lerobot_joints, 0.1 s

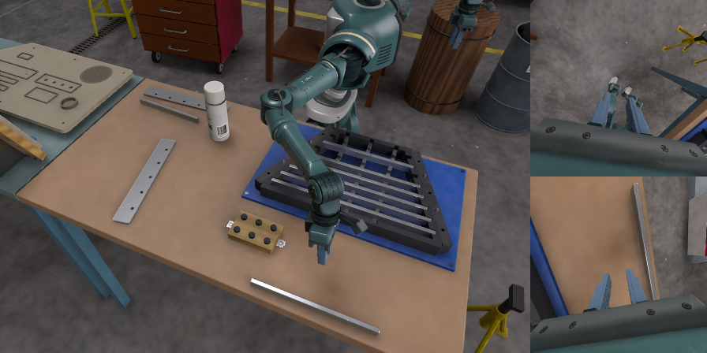R joints 88 111 -87 72 -91 77 -44, 219 -765 112, 18 -17 -97, 8 -98 19, 28. L joints 123 65 -102 129 112 -96 86, 325 246 209, 0 0 -100, 38 -92 0, 28. Torso joints 469. Base. Camera 305 -1240 936, -31 58 -75, 88 47 0
{"right_j1.pos": 87.9, "right_j2.pos": 110.6, "right_j3.pos": -87.0, "right_j4.pos": 72.1, "right_j5.pos": -91.2, "right_j6.pos": 76.9, "right_j7.pos": -43.8, "right_grip.pos": 25, "left_j1.pos": 123.1, "left_j2.pos": 65.4, "left_j3.pos": -101.8, "left_j4.pos": 129.0, "left_j5.pos": 112.2, "left_j6.pos": -96.1, "left_j7.pos": 85.7, "left_grip.pos": 26, "t1.pos": 468.5, "forward.pos": 0.0, "left.pos": 0.0, "turn_left.pos": 0.0}

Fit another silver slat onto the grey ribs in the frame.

{"right_j1.pos": 88.1, "right_j2.pos": 107.5, "right_j3.pos": -89.1, "right_j4.pos": 58.8, "right_j5.pos": -87.8, "right_j6.pos": 73.1, "right_j7.pos": -54.9, "right_grip.pos": 25, "left_j1.pos": 123.1, "left_j2.pos": 65.4, "left_j3.pos": -101.8, "left_j4.pos": 129.0, "left_j5.pos": 112.2, "left_j6.pos": -96.1, "left_j7.pos": 85.7, "left_grip.pos": 26, "t1.pos": 468.4, "forward.pos": -0.3, "left.pos": 0.0, "turn_left.pos": 0.0}
